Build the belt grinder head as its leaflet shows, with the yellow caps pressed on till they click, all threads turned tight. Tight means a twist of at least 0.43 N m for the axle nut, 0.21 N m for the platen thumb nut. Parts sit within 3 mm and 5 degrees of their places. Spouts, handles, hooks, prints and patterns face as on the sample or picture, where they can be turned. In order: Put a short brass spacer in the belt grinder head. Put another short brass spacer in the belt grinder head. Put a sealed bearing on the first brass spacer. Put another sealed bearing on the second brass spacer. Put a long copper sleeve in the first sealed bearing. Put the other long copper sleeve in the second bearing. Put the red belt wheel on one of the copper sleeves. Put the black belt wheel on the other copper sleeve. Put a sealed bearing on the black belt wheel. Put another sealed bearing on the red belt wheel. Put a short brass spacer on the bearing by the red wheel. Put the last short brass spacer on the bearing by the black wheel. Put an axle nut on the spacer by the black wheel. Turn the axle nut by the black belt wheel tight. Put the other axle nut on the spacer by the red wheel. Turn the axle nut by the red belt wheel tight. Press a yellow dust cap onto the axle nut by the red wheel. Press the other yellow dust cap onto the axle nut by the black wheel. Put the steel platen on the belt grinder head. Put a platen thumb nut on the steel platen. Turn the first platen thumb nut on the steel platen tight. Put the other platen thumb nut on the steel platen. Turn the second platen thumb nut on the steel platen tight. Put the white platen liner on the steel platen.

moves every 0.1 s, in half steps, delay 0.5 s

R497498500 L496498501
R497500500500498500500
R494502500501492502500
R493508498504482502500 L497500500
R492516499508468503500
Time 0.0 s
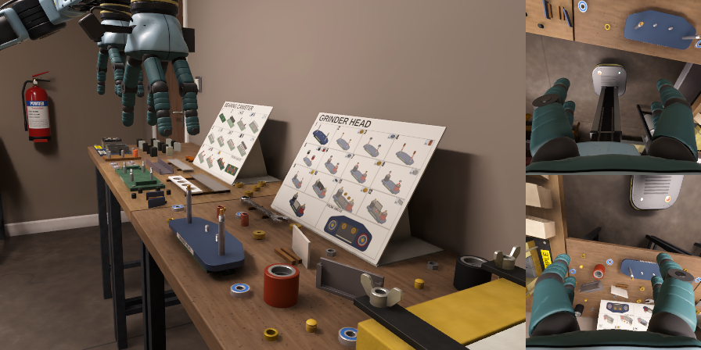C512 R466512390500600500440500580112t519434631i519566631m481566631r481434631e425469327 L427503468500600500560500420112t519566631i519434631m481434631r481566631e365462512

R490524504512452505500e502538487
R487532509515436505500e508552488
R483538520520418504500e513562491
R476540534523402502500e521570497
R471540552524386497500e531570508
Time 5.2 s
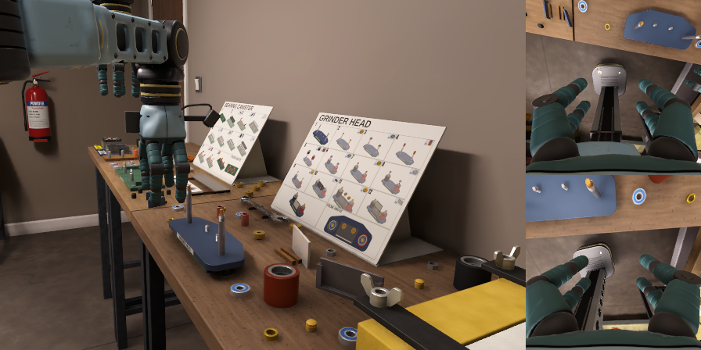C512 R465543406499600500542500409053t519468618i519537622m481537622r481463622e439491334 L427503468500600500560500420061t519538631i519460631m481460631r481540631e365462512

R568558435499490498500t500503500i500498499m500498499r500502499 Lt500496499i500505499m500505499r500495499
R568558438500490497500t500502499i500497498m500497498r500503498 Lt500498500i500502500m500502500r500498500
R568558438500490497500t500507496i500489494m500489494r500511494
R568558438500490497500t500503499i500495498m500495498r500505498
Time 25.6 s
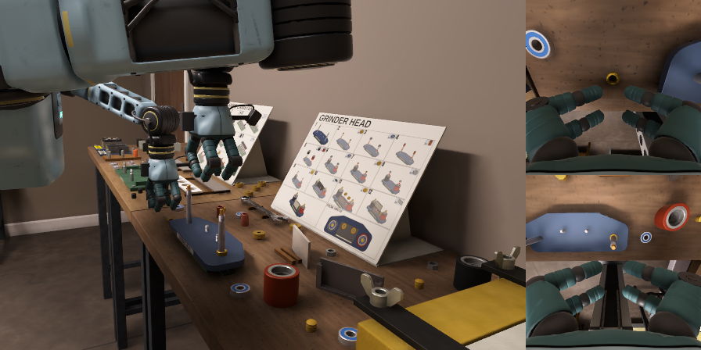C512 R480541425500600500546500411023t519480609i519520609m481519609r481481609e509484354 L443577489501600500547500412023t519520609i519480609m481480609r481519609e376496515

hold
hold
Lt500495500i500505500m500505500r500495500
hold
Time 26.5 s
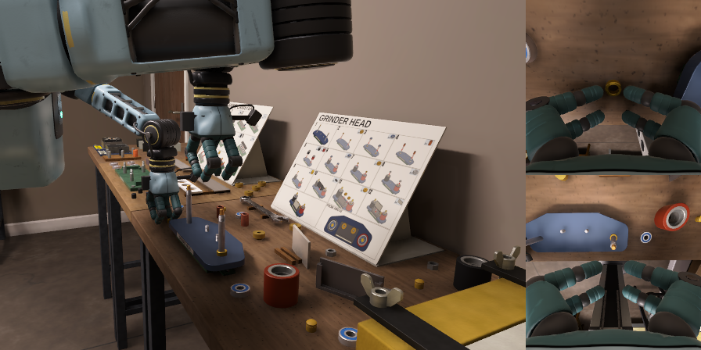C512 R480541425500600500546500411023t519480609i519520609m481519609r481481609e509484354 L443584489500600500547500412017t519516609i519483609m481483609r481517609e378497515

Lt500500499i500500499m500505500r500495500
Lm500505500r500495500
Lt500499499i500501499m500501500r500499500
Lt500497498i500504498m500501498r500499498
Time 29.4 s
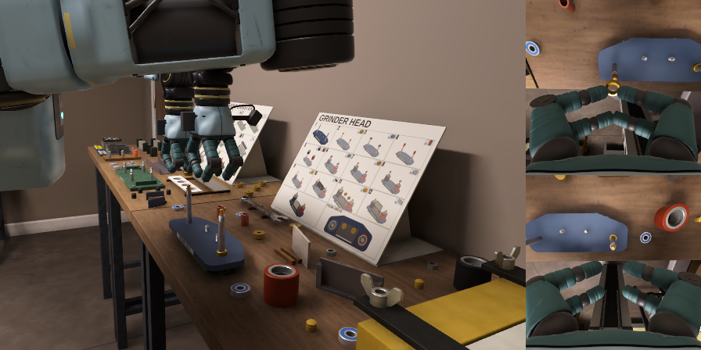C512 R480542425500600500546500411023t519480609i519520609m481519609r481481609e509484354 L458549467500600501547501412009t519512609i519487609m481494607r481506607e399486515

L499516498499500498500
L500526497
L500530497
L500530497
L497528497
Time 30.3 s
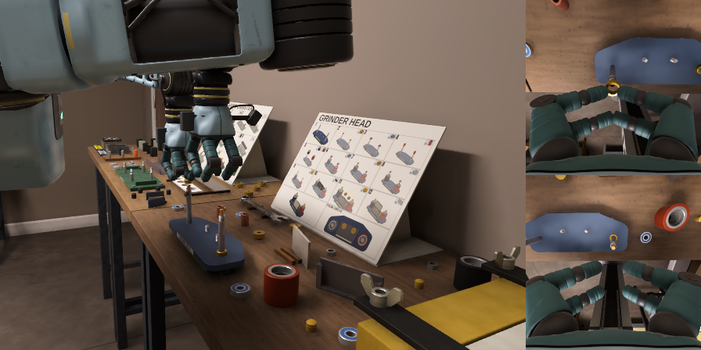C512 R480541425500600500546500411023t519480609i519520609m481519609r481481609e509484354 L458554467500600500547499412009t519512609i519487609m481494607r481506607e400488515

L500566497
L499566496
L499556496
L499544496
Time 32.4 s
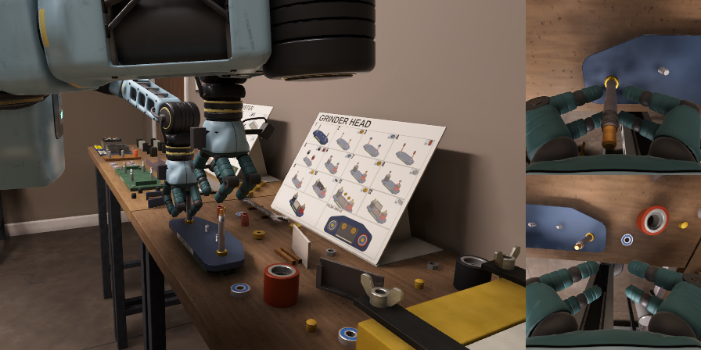C512 R487549408500600501555501417031t519476609i519524609m481523609r481477609e510489333 L458570466501600500547499412024t519519609i519479609m481484608r481516608e402493515

R497542497 L497446500
R499520498 L499472498
hold
hold
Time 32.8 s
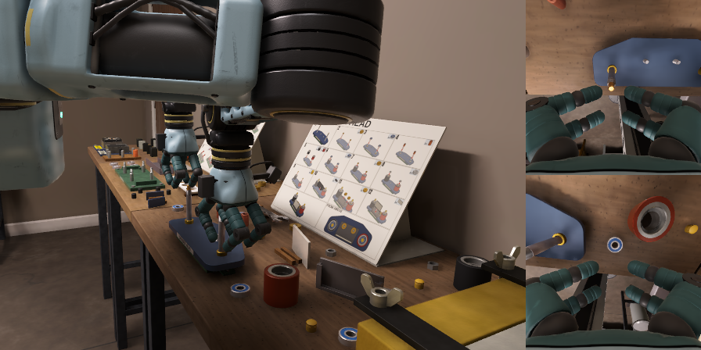C512 R490567403499600500558501418031t519476609i519524609m481523609r481477609e510497330 L458551467501600500547499412023t519520609i519480609m481481608r481519609e398486515

hold
R497512500
R497524500
R497536500499500498500
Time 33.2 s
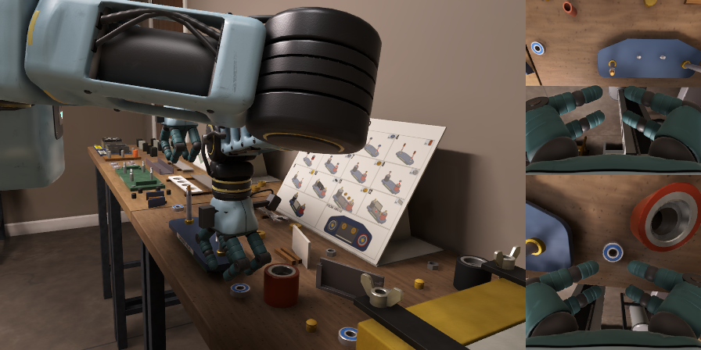C512 R490575402500600500558500419031t519476609i519524609m481523609r481477609e509500331 L458542467501600500547499412023t519520609i519480609m481481608r481519609e398484515

R499540498
R499536498
R499526498
R499516498
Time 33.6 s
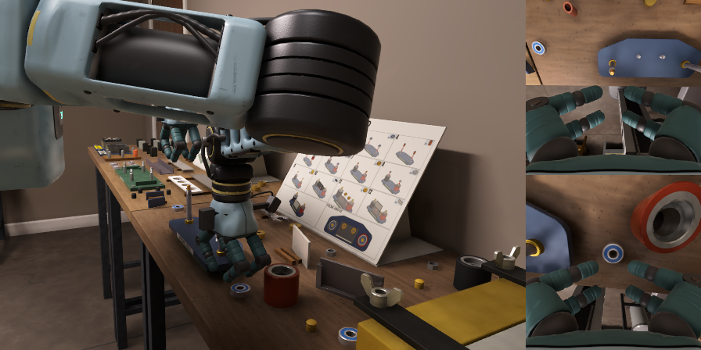C512 R490576402500600501558501419031t519476609i519524609m481523609r481477609e509501331 L458541467501600500547499412023t519520609i519480609m481481608r481519609e398484515

hold
hold
hold
hold
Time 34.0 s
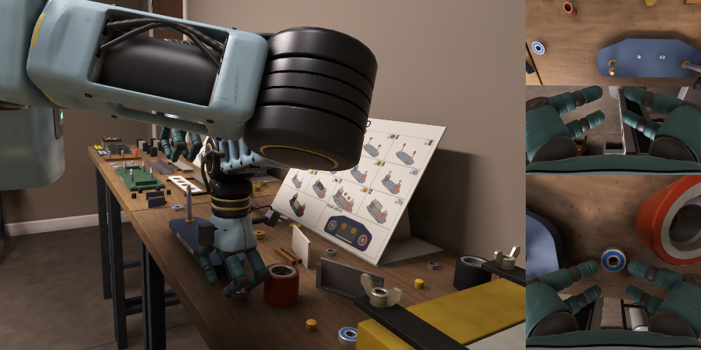C512 R490582403500600500558500419031t519476609i519524609m481523609r481477609e509504333 L458541467501600500547499412023t519520609i519480609m481481608r481519609e398484515

Rt500511500i500489500m500489500r500511500
Rt500502499i500497499m500497499r500503499
Rt500504500i500496500m500496500r500504500
R499498498500502500500t500499500i500501500m500495500r500505500
Rm500495500r500505500
Rm500495500r500505500
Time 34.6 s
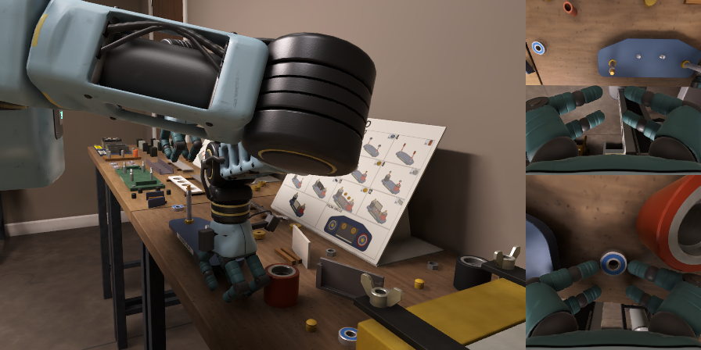C512 R490583402500600500558500419031t519477609i519524609m481523609r481477609e509504333 L458541467501600500547499412023t519520609i519480609m481481608r481519609e398484515

R499500498t500502499i500497499m500500499r500500499
Rt500504498i500494497m500498498r500502498
Rm500498498r500502498
R499498498t500503499i500495498
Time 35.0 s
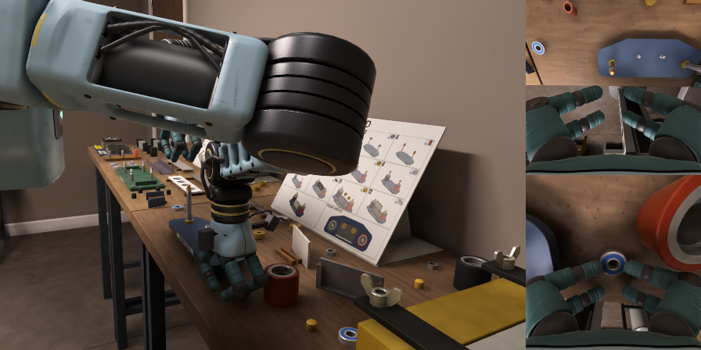C512 R490583402500600500558500418023t519481609i519520609m481517609r481483609e509504333 L458541467501600500547499412023t519520609i519480609m481481608r481519609e398484515

R499494498t500504499i500494498m500497499r500502499
R499486498t500504498i500494497m500497499r500503499
R499474498t500505497i500493496m500497498r500503498e503480500
R497464500t500506497i500492495r500503498e503478497
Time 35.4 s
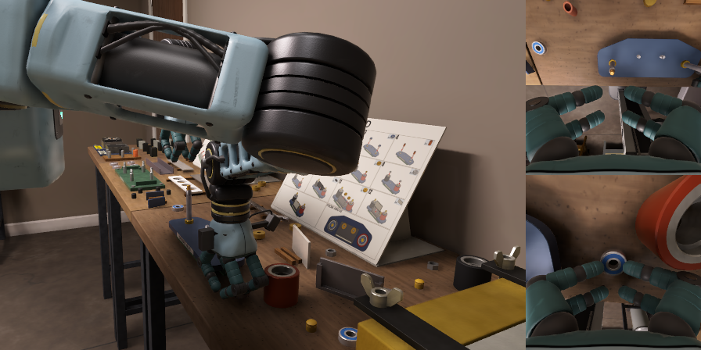C512 R490583402500600500557500418020t519482609i519518609m481513607r481487607e509504332 L458541467501600500547499412023t519520609i519480609m481481608r481519609e398484515

R497442500e503468495
R497416500
R495392507
R490380516500502500500
R480378535500506500500
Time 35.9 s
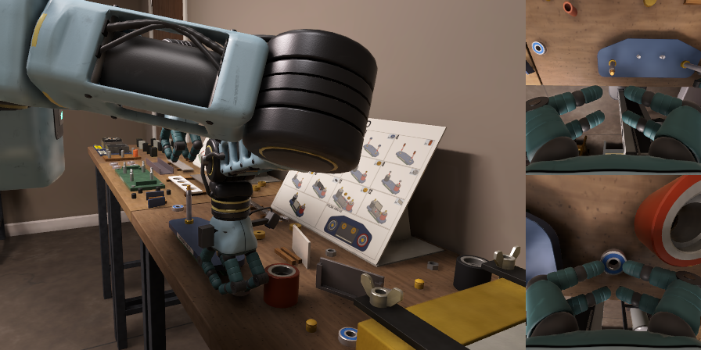C512 R490581402500600500557500418019t519483609i519518609m481510606r481490606e509502332 L458541467501600500547499412023t519520609i519480609m481481608r481519609e398484515

R472384556500510500500
R462404578498514501500
R454432596498516501500
R454466593500516500500
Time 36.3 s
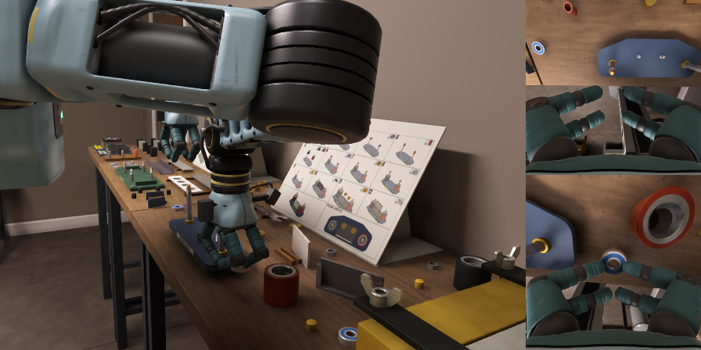C512 R489567403501600500557500418019t519483609i519518609m481509605r481491605e510495331 L458541467500600500547499412023t519520609i519480609m481481608r481519609e398484515

R464500574500512500500
R477516544
R489516520
R495508504503502500500e498496507
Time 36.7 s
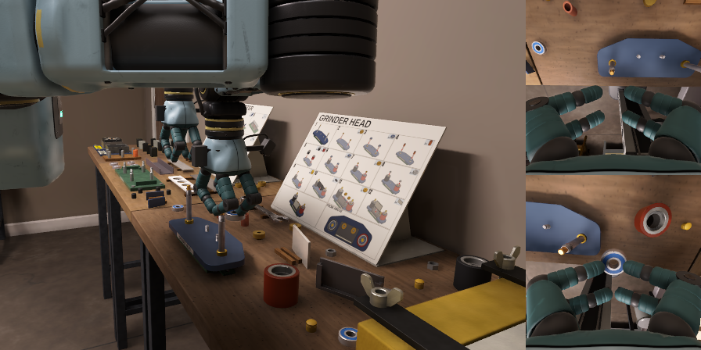C512 R485549412501600500552500415019t519483609i519518609m481509605r481491605e511488343 L458541467500600500547500412023t519520609i519480609m481481608r481519609e398484515

Re500496497
Le500496500
hold
hold
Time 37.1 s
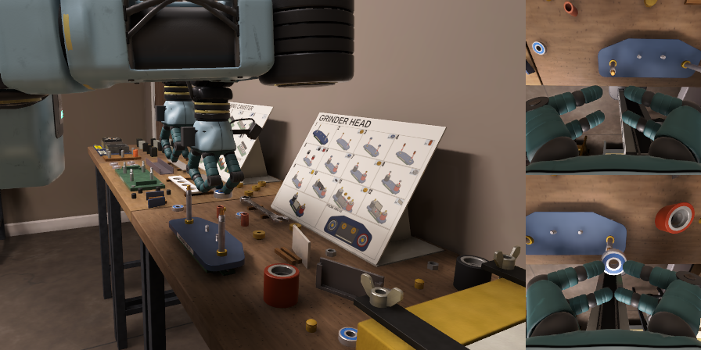C512 R480548424501600499547499412019t519483609i519518609m481509605r481491605e510489355 L458542467501600500547499412023t519520609i519480609m481481608r481519609e398484515

hold
R499512498
R499522498
R499530498
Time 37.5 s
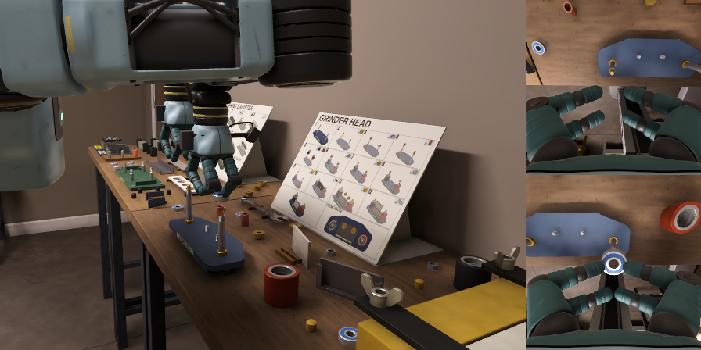C512 R480549425501600500546500411019t519483609i519518609m481509605r481491605e509488354 L458541467501600500547499412023t519520609i519480609m481481608r481519609e398483515

R499530498
R499528498
R499528498
R500530497
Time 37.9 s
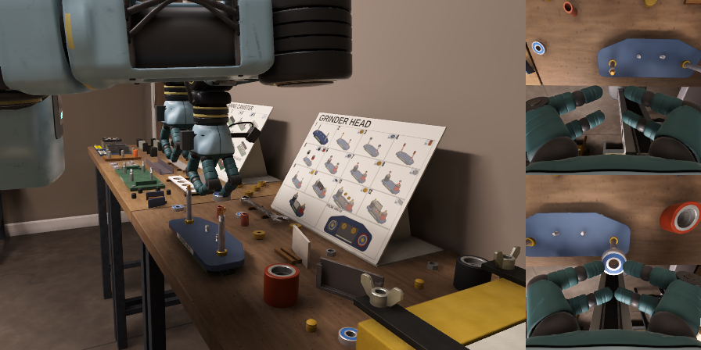C512 R480550425501600500546500411019t519483609i519518609m481509605r481491605e510489355 L458541467501600500547499412023t519520609i519480609m481481608r481519609e398483515

R499536496
R497550497
R499562498
R499568498
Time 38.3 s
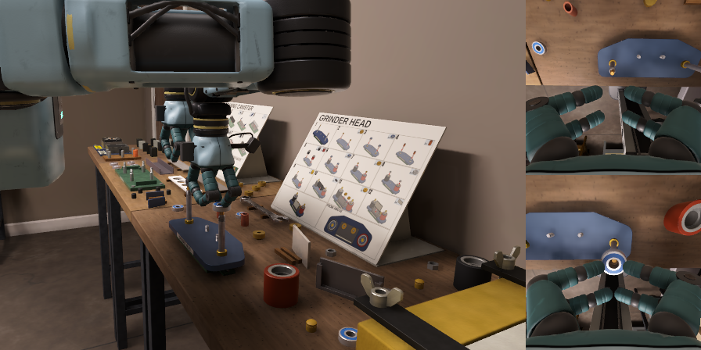C512 R480555425500600500546500411019t519483609i519518609m481509605r481491605e510491355 L458541467501600500547499412023t519520609i519480609m481481608r481519609e398483515

R499562498
R497550497
R497534497
R497520497
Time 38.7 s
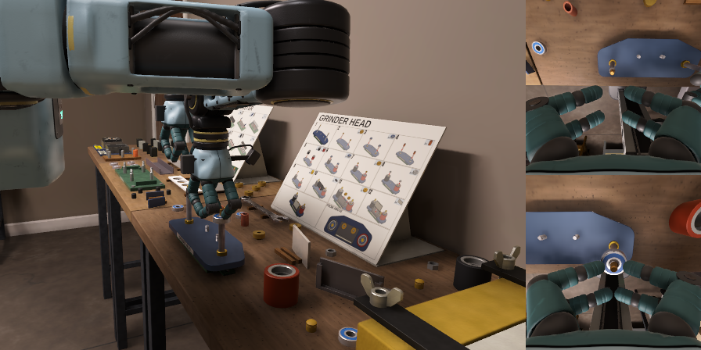C512 R480562425500600500546500411019t519483609i519519609m481509605r481491605e509495356 L458541467501600500547499412023t519520609i519480609m481481608r481519609e398483515

hold
hold
hold
hold
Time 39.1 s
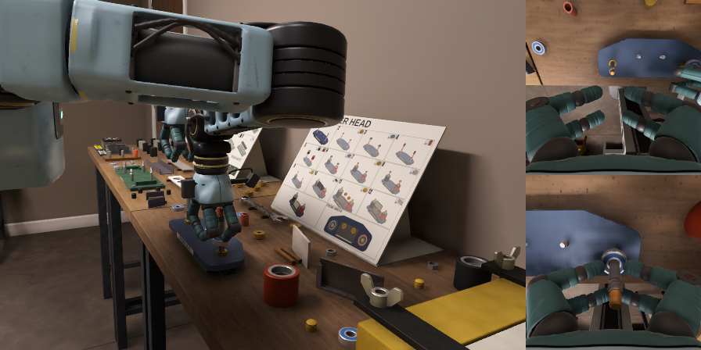C512 R480572425500600500546500411019t519483609i519519609m481509605r481491605e509499357 L458541467501600500547499412023t519520609i519480609m481481608r481519609e398483515

R499500498
hold
Rt500504498i500493496 L497500500t500504500i500496500m500495501r500504500
Rt500501499i500498499 L495508510500490500500
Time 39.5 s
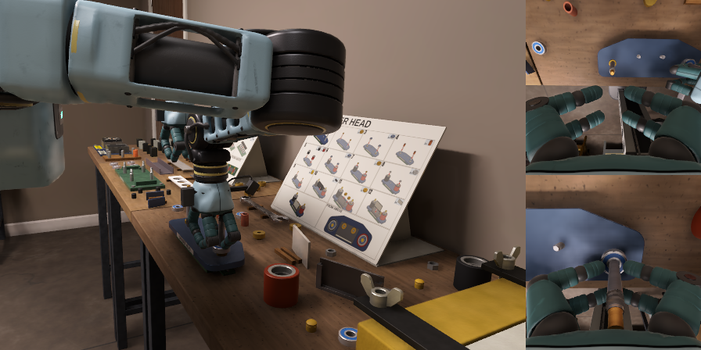C512 R480573425501600500546500411019t519483609i519519609m481509605r481491605e509500357 L458541467501600500547499412023t519520609i519480609m481481608r481519609e398483515

R499498498t500499500i500501500m500501500r500499500 L490520525500480500500r500504500
Rt500496500i500504500m500503500r500497500 L484536548500462500500m500498500
R499494498t500494500i500506500m500506500r500494500 L480550568500446500500
R499480498t500494500m500511502r500488502 L475560580501436502500
R499460498i500502500m500511503r500489503 L473566587503430500500
R500426497r500491503 L474568592503428500500
R500398497m500505502 L475568593503428500500
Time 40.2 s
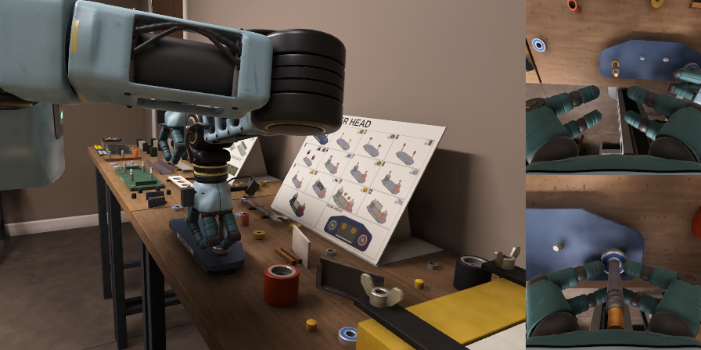C512 R480573425501600500546500411021t519482609i519519609m481510605r481491605e509500357 L457544470501600499555499416031t519523609i519477609m481477609r481523609e395485515

R500378497 L474570595503428500500
R497372497m500502501r500498501 L475568596502428499500
R497388497 L475568596502430499500
R497414497 L478564593502432499500
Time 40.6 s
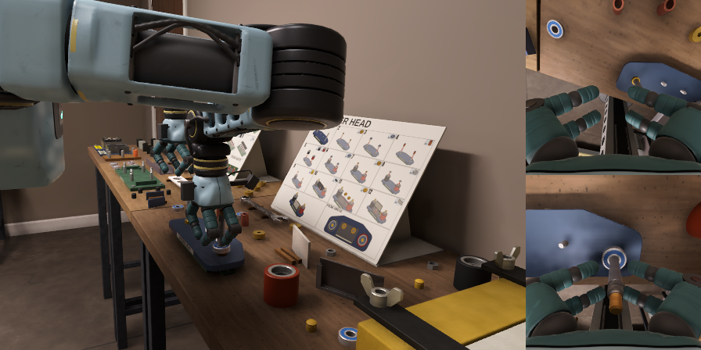C512 R480568425501600500546500411031t519476609i519524609m481520608r481480607e509497356 L453555484500600499582499443031t519523609i519476609m481476609r481524609e384490516

R499448496 L480554578501444502500
R500474497 L485540558501456502500
L492522533503474500500
hold
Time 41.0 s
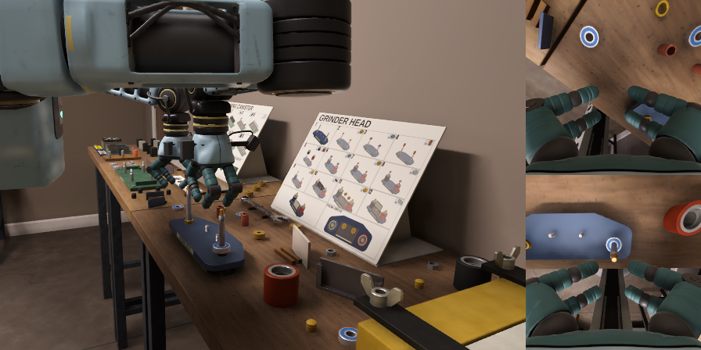C512 R480548425501600501546500411031t519476609i519523609m481523609r481477609e510488354 L449566500500600499598499480031t519523609i519476609m481476609r481524609e376494515

hold
hold
hold
hold
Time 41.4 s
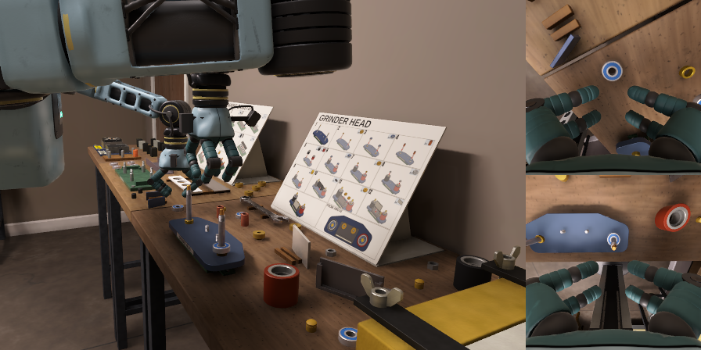C512 R480542425501600500546500411031t519476609i519523609m481523609r481477609e509486354 L447574512500600499600500507031t519523609i519476609m481476609r481524609e374495514

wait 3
L499512496
L500526497
L500538497
L500542497e517502504
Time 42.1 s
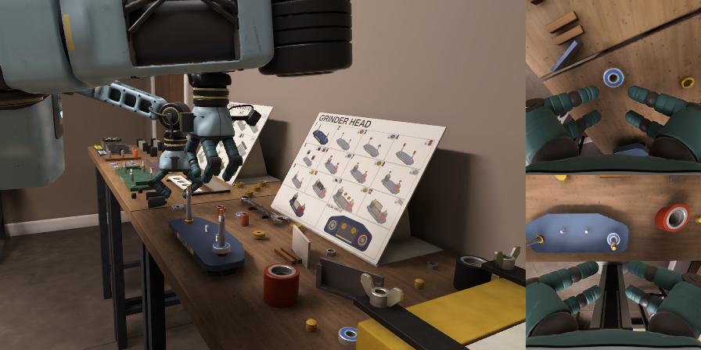C512 R480542425501600500546500411031t519476609i519523609m481523609r481477609e509486354 L447574512500600500600500509031t519523609i519476609m481476609r481524609e374495514

L499536498
L499526498
L497514497
hold
hold
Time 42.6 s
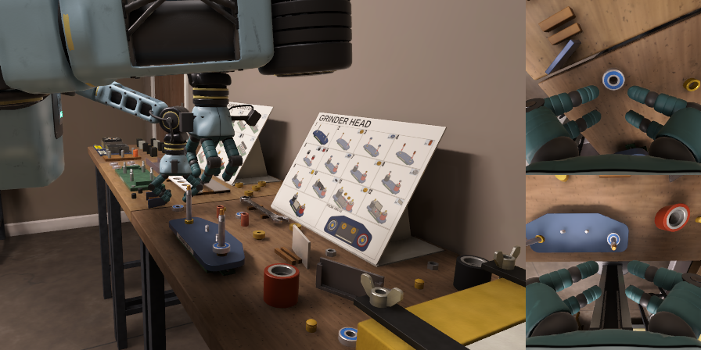C512 R480542425501600500546500411031t519476609i519523609m481523609r481477609e509485354 L447579512500600500600500509031t519523609i519476609m481476609r481524609e376496515

hold
Lt500494500i500506500m500506500r500494500
Lt500496500i500503500m500503500r500497500
Lt500497498i500504498m500504498r500496498
